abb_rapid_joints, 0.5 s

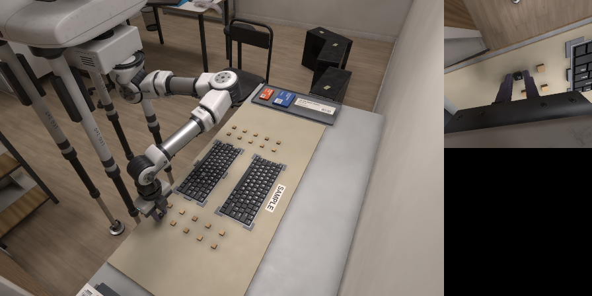R joints -11 98 98 123 88 79 80, 500 -309 30, 0 0 -100, 19 98 0, 24. Torso joints 617. Base. Camera 921 -640 807, -33 62 -71, 91 42 -5
MoveAbsJ [-10.7,98.3,98.4,123.1,87.5,78.5,79.5], vmax, fine, tool0;
g_MoveTo 23.8;
Set_torso [616.8];
Set_base [0.0,0.0,0.0];

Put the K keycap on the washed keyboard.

MoveAbsJ [-12.5,99.5,96.5,124.2,85.6,79.4,80.3], vmax, fine, tool0;
g_MoveTo 14.0;
